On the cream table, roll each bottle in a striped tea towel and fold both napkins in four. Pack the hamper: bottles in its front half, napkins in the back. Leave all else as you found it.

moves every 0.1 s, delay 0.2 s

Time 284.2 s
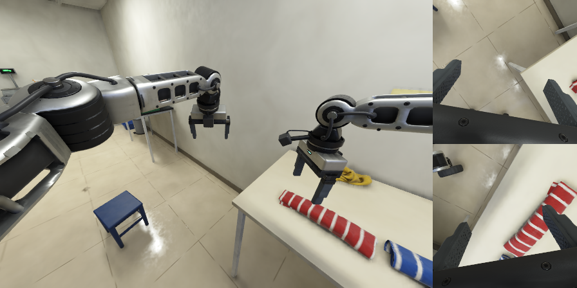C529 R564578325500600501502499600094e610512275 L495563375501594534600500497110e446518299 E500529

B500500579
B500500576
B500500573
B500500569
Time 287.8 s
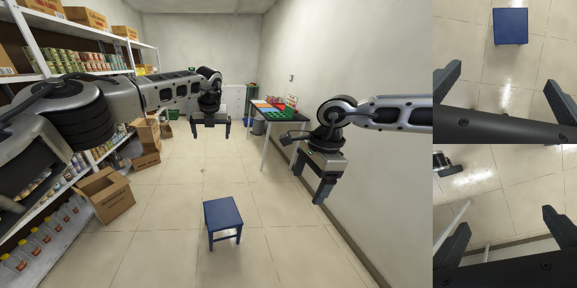C529 R564578325500600501502499600094e612513276 L496563375501594534600500497110e449518305 E500529

B567500500
B564500501
B561500501
B558500500
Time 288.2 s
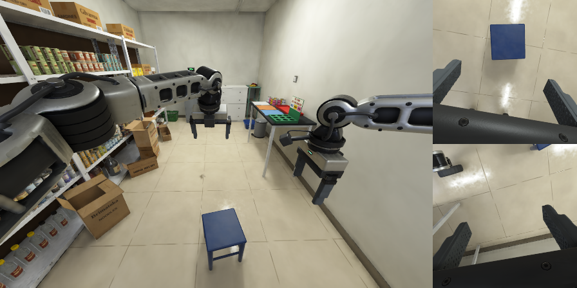C529 R564578325500600501502499600094e612512275 L496563375501594534600500497110e449518304 E500529

B553500500
B548500501
B544500501
B539500500
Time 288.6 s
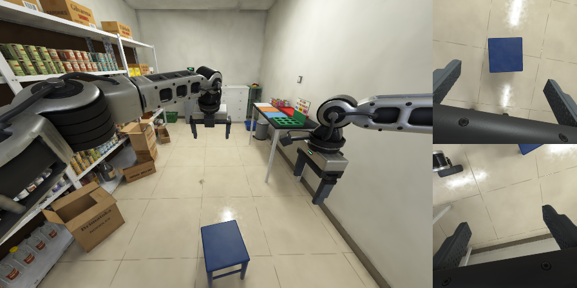C529 R564578324500600501502499600094e612512274 L496563375501594534600500497110e449518303 E500529

B533500500
B526500500
B520500500
B514500500
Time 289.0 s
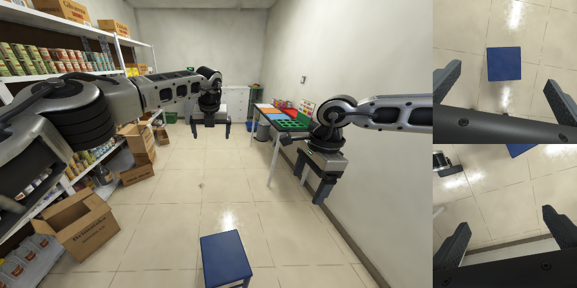C529 R564578324500600501502499600094e612512272 L496563375501594534600500497110e449518302 E500529

B508500500
hold
hold
B501500500
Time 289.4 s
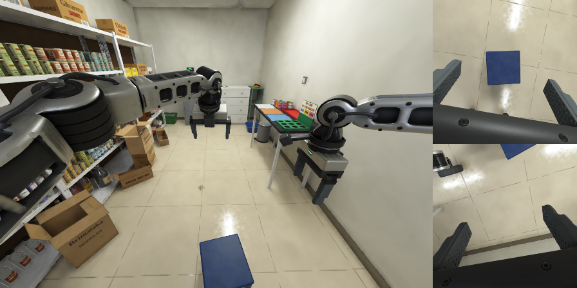C529 R564578324500600501502499600094e612512271 L496563375501594534600500497110e449518301 E500529

B503500500
B504500500
B505500500
B506500500
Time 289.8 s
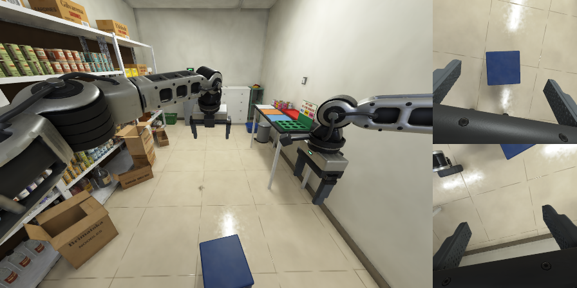C529 R564578325500600501502499600094e612513271 L496563375501594534600500497110e449518301 E500529

B506500500
B507500501
B507500501
B508500500
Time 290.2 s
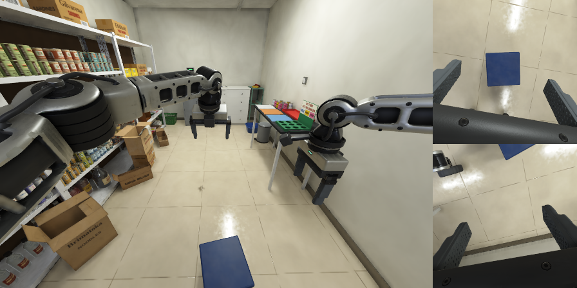C529 R564578325500600501502499600094e612512272 L496563375501594534600500497110e449518301 E500529

B509500500
B509500500
B509500500
B510500500
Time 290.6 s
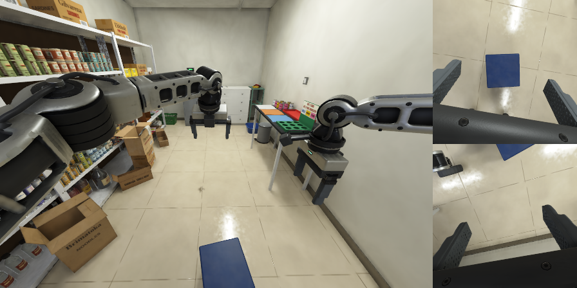C529 R564578325500600501502499600094e612513272 L496563375501594534600500497110e449518302 E500529

B511500500
B511500500
B510500500
B510500500
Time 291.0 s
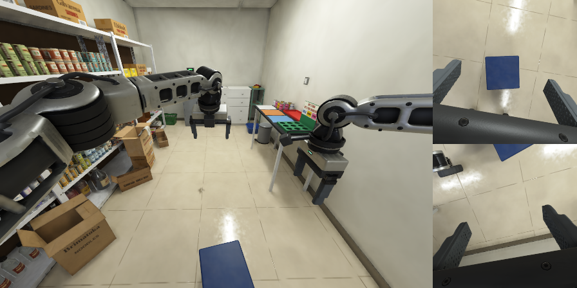C529 R564578325500600501502499600094e612513272 L496563375501594534600500497110e449518302 E500529

B511500500
B511500500
B510500500
B510500500
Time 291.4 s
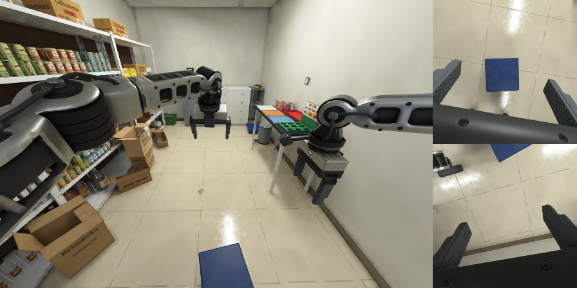C529 R564578325500600501502499600094e612513272 L496563375501594534600500497110e449518302 E500529

B509500500
B509500500
B509500500
B508500500
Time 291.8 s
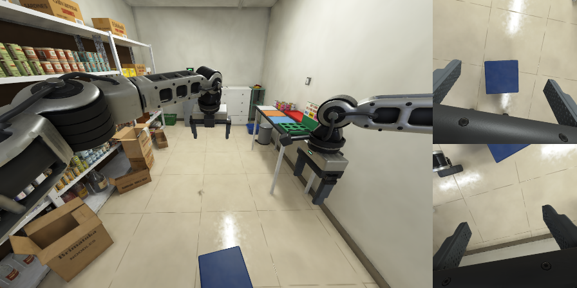C529 R564578325500600501502499600094e612512272 L496563375501594534600500497110e449518302 E500529

B507500500
B507500500
B506500500
B505500500
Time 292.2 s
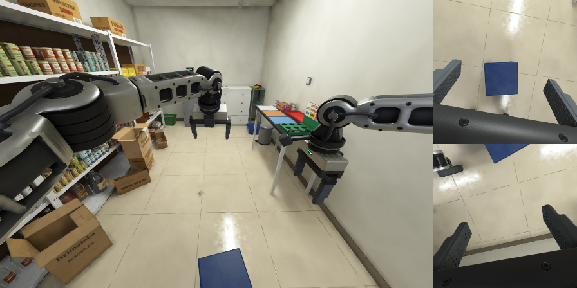C529 R564578325500600501502499600094e612513272 L496563375501594534600500497110e449518302 E500529

B504500500
B504500500
hold
B501500500
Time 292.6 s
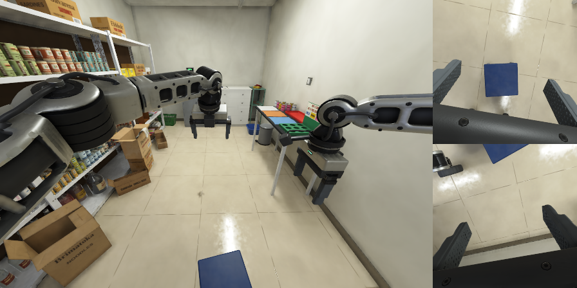C529 R564578325500600501502499600094e612513272 L496563375501594534600500497110e449518301 E500529

hold
hold
hold
hold
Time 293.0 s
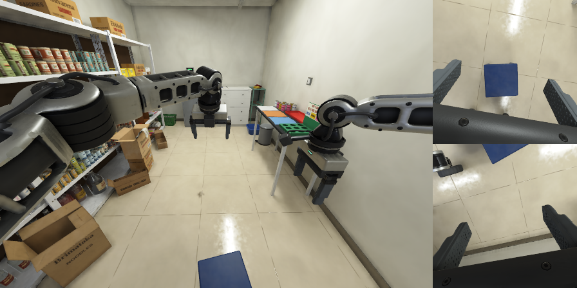C529 R564578325500600501502499600094e612513271 L496563375501594534600500497110e449518301 E500529

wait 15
E500514
E500542
E500573
E500594
E500593
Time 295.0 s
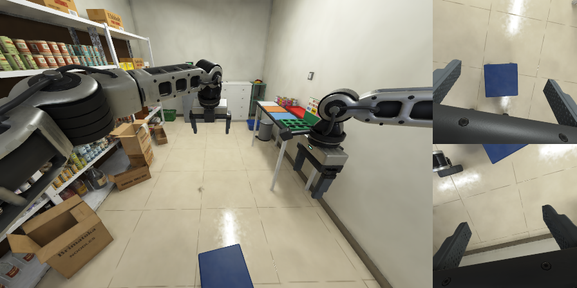C534 R564576325500600501502499600094e612510272 L496561375501594534600500497110e449516302 E500534

E500571
hold
hold
hold
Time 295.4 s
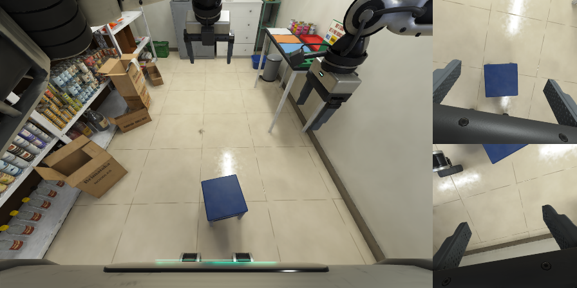C556 R564568328500600501502499600094e612503275 L496553379501594534600500497110e449508305 E500555

hold
hold
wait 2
R501495503502500500500
R503490506504500500503
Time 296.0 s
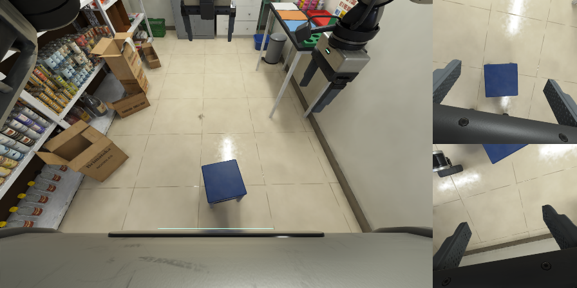C558 R564567329500600501502499600094e612502276 L496552379501594534600500497110e449508306 E500557

R504483510507500500500
R506477513510500500500
R508471517512500500500
R508467520514500500500
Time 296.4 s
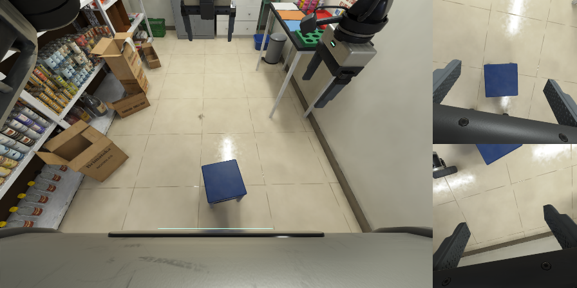C558 R565562332500600509502491600097e613501273 L496552379501594534600500497110e449508306 E500557

R509465522515500499500
R509464521515500499504e502492490
R509464521515500500500e502492490
R509464521515500500500
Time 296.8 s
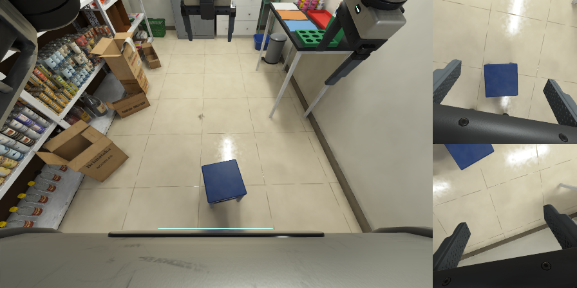C558 R569547341501595530502470595099e615498269 L496552379501594534600500497110e449508306 E500557

R509463521515500500500
R509463521514500499500
R509463521515500499500
R509463520515500500504
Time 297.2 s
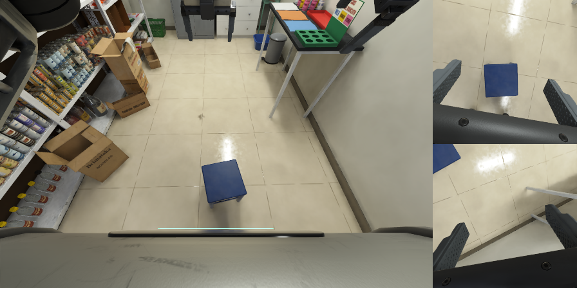C558 R573531350501586551502449586101e616496266 L496552379501594534600500497110e449508306 E500557

R509463520515500500500
R509463520515500500500e499495496
R508463520515500500500
R509462520515500499503
